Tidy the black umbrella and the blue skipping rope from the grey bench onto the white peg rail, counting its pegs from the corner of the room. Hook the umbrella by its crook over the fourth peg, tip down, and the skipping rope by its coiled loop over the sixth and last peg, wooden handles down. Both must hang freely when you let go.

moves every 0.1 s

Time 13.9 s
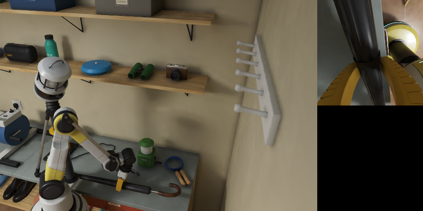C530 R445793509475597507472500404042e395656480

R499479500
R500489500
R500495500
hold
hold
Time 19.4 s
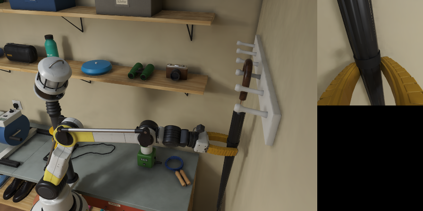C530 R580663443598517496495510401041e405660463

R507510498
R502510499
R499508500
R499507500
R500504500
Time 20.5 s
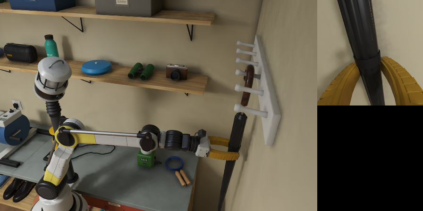C530 R581668443599516496494511401041e407660463

hold
hold
R500499500500500500500
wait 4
R500500500500500500540
R500500500500500500540
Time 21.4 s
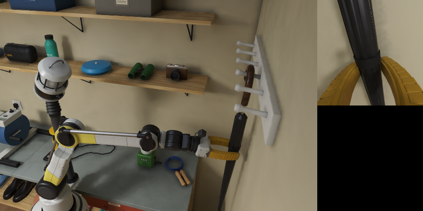C530 R581668443599517496494511401041e407660463

R499500500500500500540
R500500500500500500540
R500500500500500500535
hold
hold
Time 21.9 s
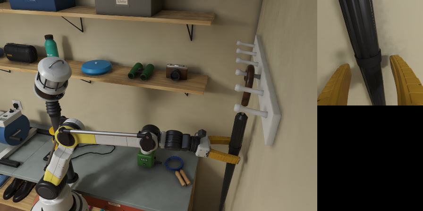C530 R581668443599517496494511401082e407660463

hold
hold
hold
hold
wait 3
R490500501499500500500
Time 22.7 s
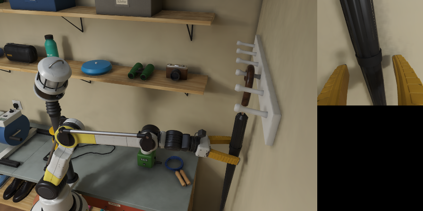C530 R581668443599517496494511401090e407660463

R479500502499499501500
R467499505498498501500
R463502508497497502500
R466513518493494505500
R473523527490490507500
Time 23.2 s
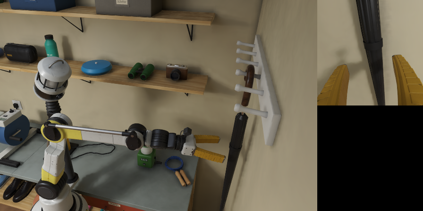C530 R567669446598518499498507400090e392655465

R482530531488488509500
R486532532487488509500
R490533532487488509500
R492533533487487510500
R493532532487487510500
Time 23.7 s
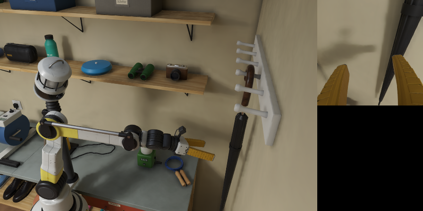C530 R558686464592536514522483404090e388653467

R493533532487487510500
R493533532488488509500
R492533532488488509500
R492532533487487510500
R493532531487488510500
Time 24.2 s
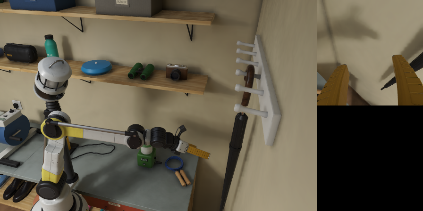C530 R554702480582553523543469415090e392654469

R493533532487488509500
R492533532487487509500
R492533532487487509500
R493532531488488509500
R492532531488488509500
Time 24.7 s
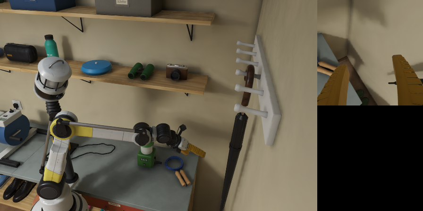C530 R550721498565572524568459439090e399657472

R491532532487488510500
R492532531487488510500
R492532531487488509500
R492533531487487509500
R492532532487488509500
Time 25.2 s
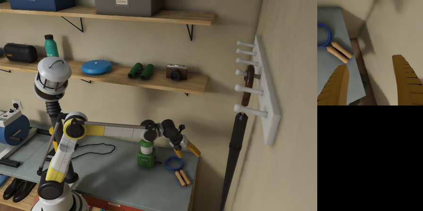C530 R546739515547586518585460466090e410662479

R493532531487488509500
R492532531487488509500
R492532531488488509500
R492532531488488509500
R493533530487488509500
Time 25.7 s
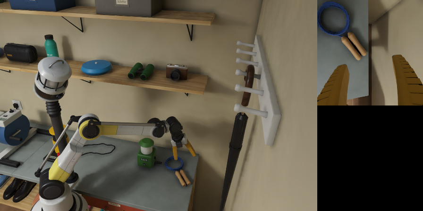C530 R542756532530595505595471495090e421672490

R493535530487488509500
R493538530487488509500
R493538528487488508500
R494541527488488508500
R495544525489489508500
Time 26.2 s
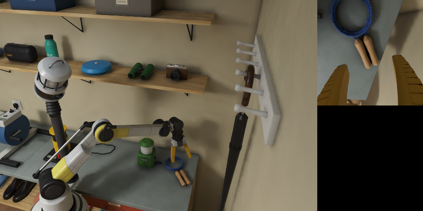C530 R539776547515598487597488522090e433689505

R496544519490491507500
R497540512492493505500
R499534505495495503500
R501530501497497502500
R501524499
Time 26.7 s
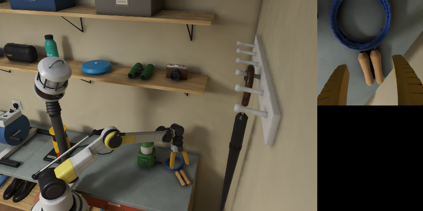C530 R538797553509597476594500534090e440707514

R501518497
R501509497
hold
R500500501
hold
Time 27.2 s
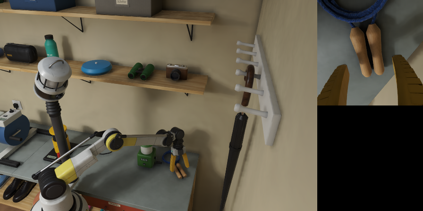C530 R538802552509597476594500534090e441709514

hold
hold
R498492504
R497486509
R493487519502500501500
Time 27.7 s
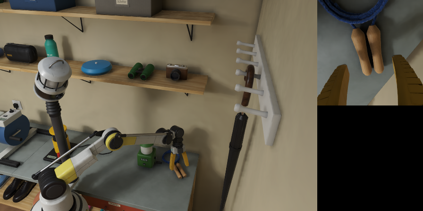C530 R538800553509597476594500534090e440708514

R491492527503500501500
R491498529503500501500
R492504525502500501500
R495510515502500501500
R497512507
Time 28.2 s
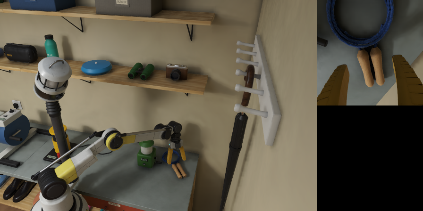C530 R534799566507598480594500534090e439712519

R499508502
hold
hold
hold
R501501499
R501503499
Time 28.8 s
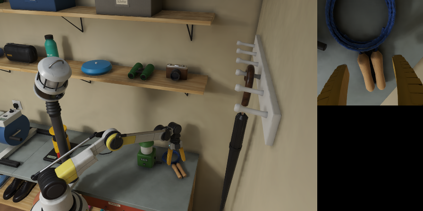C530 R533801567507598480594500534090e440713519

R501505499
R501506499
R501506499
R500505499
R500505499
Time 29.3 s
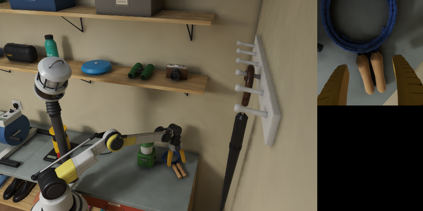C530 R534804566507598480594500534090e440715519

R501505499
R501506499
R500505499
R500505498
R501505498
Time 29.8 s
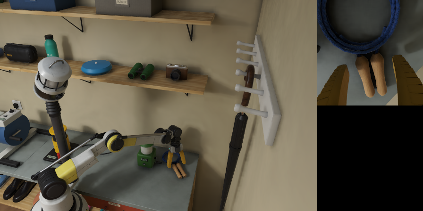C530 R534807566507598480594500534090e441716519

R501505499
R500505499
R500506499
R501506499
hold
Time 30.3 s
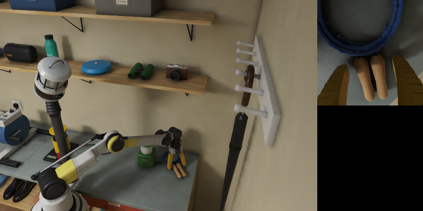C530 R534810565507598480594500534090e441717519

R500502500
hold
R500500500
hold
R500500500500500500460
R500500500500500500460
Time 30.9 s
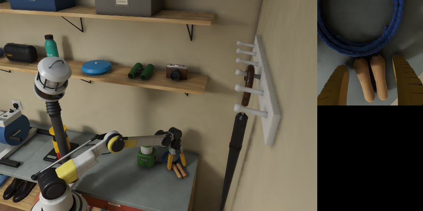C530 R534810565507598480594500534090e441717519

R500500500500500500460
hold
R500500500500500500460
R500500500500500500460
R500500500500500500490
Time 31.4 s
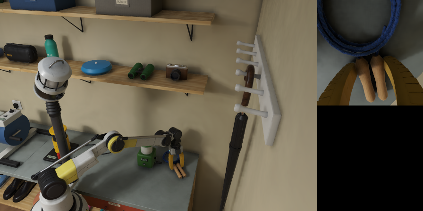C530 R534810565507598480594500534056e441717519

R500500500500500500490
R500500500500500500490
R500500500500500500490
R500500500500500500490
R500500500500500500490
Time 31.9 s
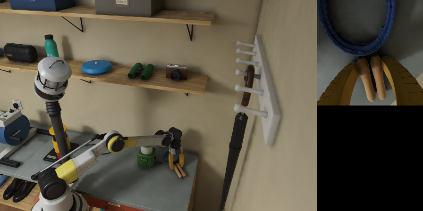C530 R534810565507598480594500534050e441717519

R500500500500500500490
R500500500500500500490
R500501500500500500490
R500501500500500500490
R500501500500500500490
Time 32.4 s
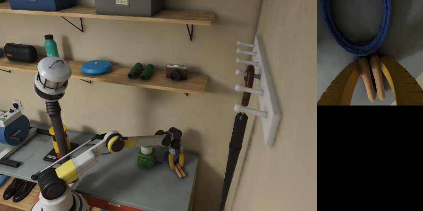C530 R534810565507598481594500534044e441717519

R500501500500500500490
R500499500500500500490
R500494500500500500490e500494500
R500487500500500500490e500487500
R500480500500500500490e500481500
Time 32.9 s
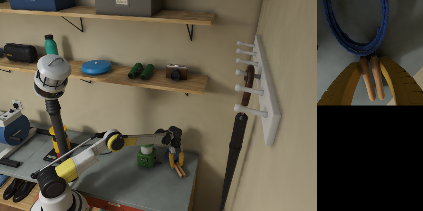C530 R534806565507598480594500534041e441715519

R500475500500500500490e500477500
R500473500e499475499
R500474500e499476499
R500476500e500477500
R500479500e500479500
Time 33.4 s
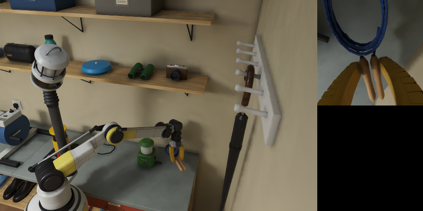C530 R534793565507598480594500534040e441702519

R500479500e500479500
R500479500e500478500
R500477500e500476500
R499476500e500476500
R500477500e500478500
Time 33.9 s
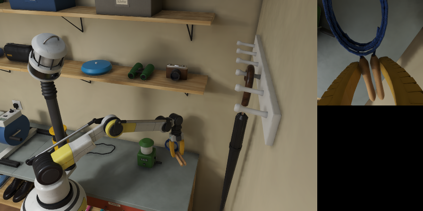C530 R534783565507598480594500534040e441691519

R500480500e500480500
R500481500e500480500
R500484500e501481500
R500490500e501488500
hold
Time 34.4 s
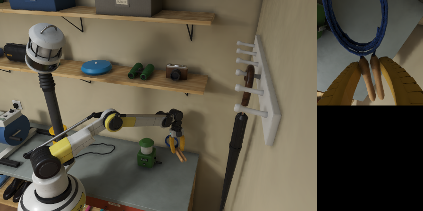C530 R534774565507598480594500534040e441681519

hold
hold
hold
hold
R500493493502502499500
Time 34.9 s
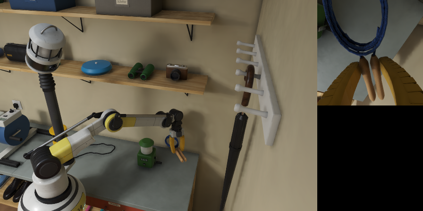C530 R534774565507598480594500534040e441681519

R500485485504504497500
R500477476505507496500
R501472471506508495500
R501467466508510494500
R501463461508511493500
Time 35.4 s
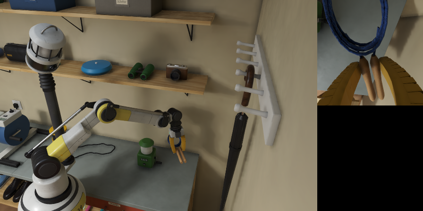C530 R535762552514598489597489522040e436660509

R501461458509512492500
R502461459509512492500
R502462459508512492500
R501461459508512492500
R501462459508512492500
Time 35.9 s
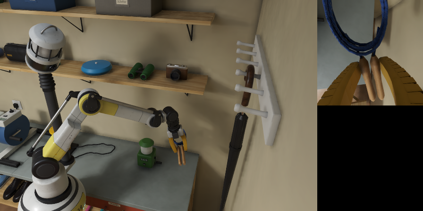C530 R535742530527596500596473497040e424638492

R502462459508512492500
R502462459509511491500
R501461458509512491500
R501462459508512492500
R502462459508512492500
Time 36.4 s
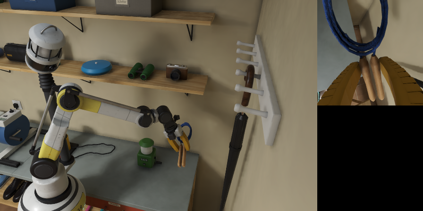C530 R536719506543590508587461469040e408625479

R502463460509511491500
R502461458509512491500
R501461458508512491500
R502462459508512492500
R502462459508512492500
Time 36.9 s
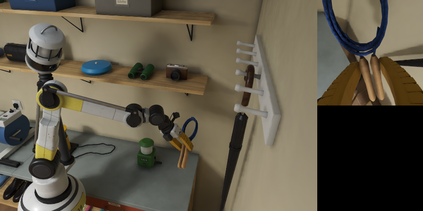C530 R537699484558581510571456445040e393619471

R502461458509512491500
R501461459509512491500
R501462459508512491500
R502462458508512491500
R502463459508512491500
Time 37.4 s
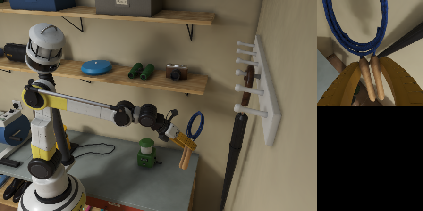C530 R537678461572569508550457424040e382616468

R502462459508512491500
R501462458509512491500
R501462458509512491500
R501462458508512491500
R502461459508513492500
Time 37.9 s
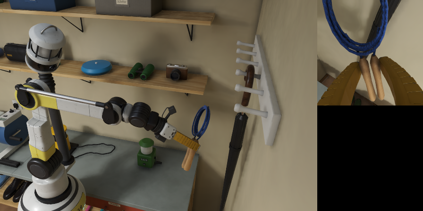C530 R538658439583556501525465410040e377616467

R502461458508513491500
R502462458508512491500
R501462459508512491500
R501462459509512491500
R501463459508512491500
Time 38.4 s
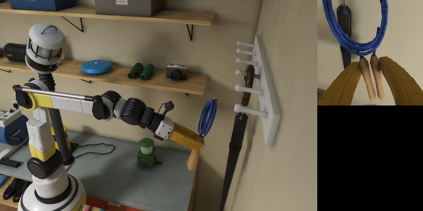C530 R538639419589545492503477403040e377616465

R501463459508512491500
R501464461508512491500
R501467465507510492500
R501471468506509493500
R500475472505508494500
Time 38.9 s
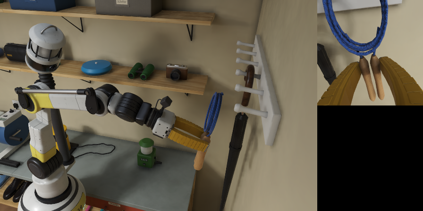C530 R538621399591535480481493402040e381617462

R500480478504507495500
R500484483503506496500
R501488487502504497500
R501493493501502498500
R500497498
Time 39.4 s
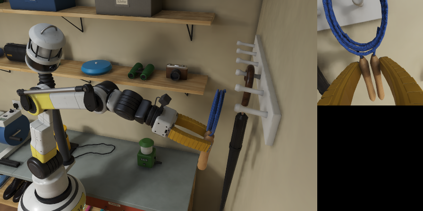C530 R539613390591531474473499404040e385617460

hold
hold
R508501498
R517501496
R524501494
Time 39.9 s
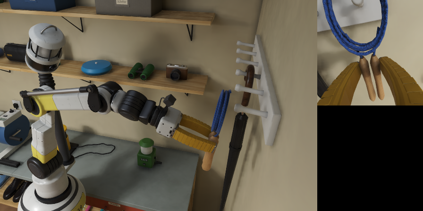C530 R543614389591531474473499404040e388618458

R526501493
R524500493500500499500
R523500494
R522501495
R519502495
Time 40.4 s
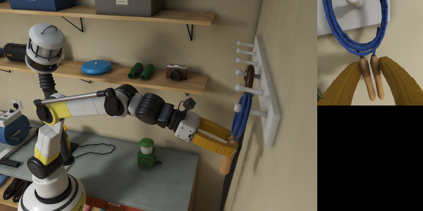C530 R555614386591531474473500404040e401623452

R515504496
R511507497
R507509499
R503510500
R500509500
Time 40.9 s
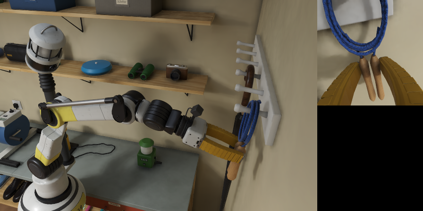C530 R560619384592530474473500404040e405626450

R500506500
R500504500
hold
hold
hold
R500500500500500500540
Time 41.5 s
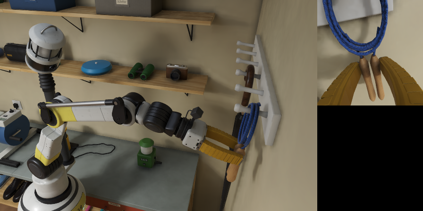C530 R560620384592531474473500404040e405625450

R500500500500500500540
R500500500500500500540
R500500500500500500540
R500500500500500500540
R500500500500500500528
hold
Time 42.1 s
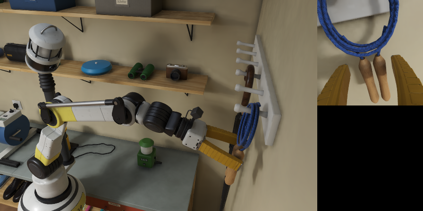C530 R560620384592531474473500404090e405625450

hold
R499499500
R492497502
R484495504
R475492507
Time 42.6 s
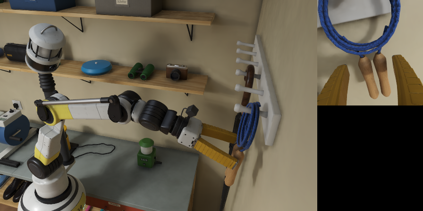C530 R556618386592530474473500404090e402624451

R469490509
R463487510
R458486511
R460487511
R465489510
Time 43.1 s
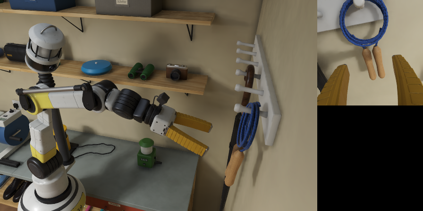C530 R536612392592530474473500404090e384617460

R472491508
R480493505
R489496502
hold
R500500500
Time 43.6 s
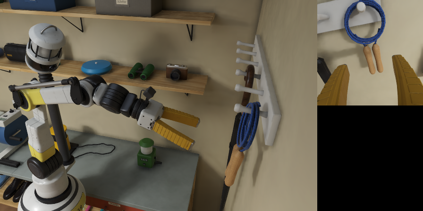C530 R528609394592530474473500404090e376616464

hold
hold
hold
hold
hold
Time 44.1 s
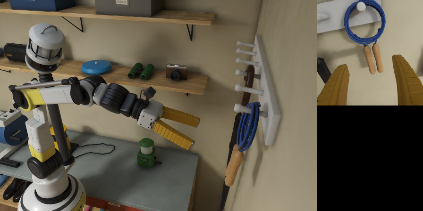C530 R528609394592531474473500404090e376616464

hold
hold
hold
hold
hold
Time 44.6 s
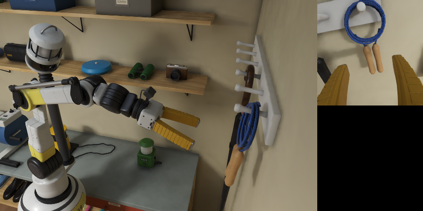C530 R528609394592531474473500404090e376616464

done
